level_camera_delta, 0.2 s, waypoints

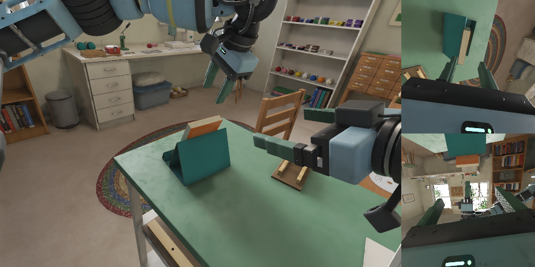R 152 147 278, -47 31 83, -83 17 -53, 110. L 45 162 468, -22 93 31, -53 -38 76, 46. Base. Camera 429, 4 52 85, 100 -7 0

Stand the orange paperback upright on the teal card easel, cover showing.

done
